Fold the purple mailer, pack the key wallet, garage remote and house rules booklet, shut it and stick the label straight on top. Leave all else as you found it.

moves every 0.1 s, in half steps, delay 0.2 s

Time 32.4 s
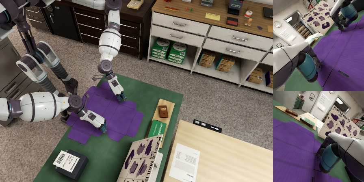C554 R454754364521597486583475450000t529555600i525566655m509554593e335647336 L479754418525596487443525578000t530446600i526439654m508445594e462658550

R511510567500498500500i501492498e538516514 L510508566
R511510567i501492497e540516515 L511506567501498498500
R511510570i502491497e541516516 L510506569
R510510572i502492497e543518518 L509506570i500499500
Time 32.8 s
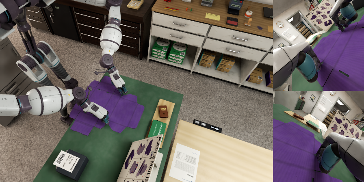C554 R456754377522597486583474451000t529555600i525562654m509554593e342650339 L481754432526596487442526577000t530446600i526440654m508445594e462658563

R510510572502498501500i501494498e543518521 L511506570503498500500
R511510567i501495498e543518521 L510506569
R511510567500500500500i500496498e544520522 L510506569503498497500
R511510570500500500500i500496498e547522524 L508506567i499499500
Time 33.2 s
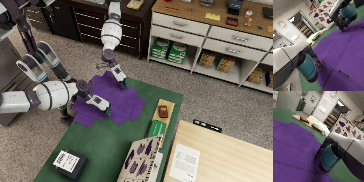C554 R459754391522597486583474451000t529554600i527557653m509554593e350653342 L483754446527595488442527577000t530446600i526440653m508445594e460656576

R511510570i500498499e546522526 L508506567501498498500i499498501
R513510568e546520529 L510506569501496498500i500499500
R511512570e547522532 L510506569
R510512569i500499499e547522532 L510506569503498500500
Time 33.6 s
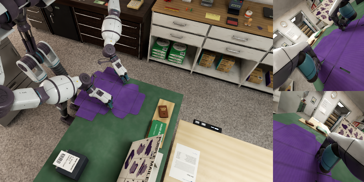C554 R460754403523596486583473451000t529554600i527555652m509554593e359656346 L484754458529595488441527576000t530446600i526440654m508445594e457655588

R510512569500500500500i500498499e547522532 L507506569503498500500
R511506562e542518531 L507500566503496500500i499499500
R503480534i500498499e519496511 L509472552501496498500
R499452502i501497498e496474489 L510446532501498498500
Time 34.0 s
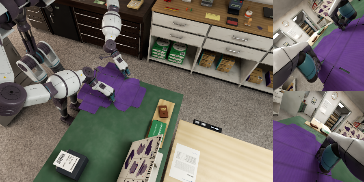C554 R463754418523596486583473451000t529555600i526556652m509554593e368660352 L486755473531595490440528575000t530446600i526440654m508445594e453653600

R499452489i500499500 L505452512
Ri499504502 L497482503i500499500
Ri499505503
Ri499504502 L503502500
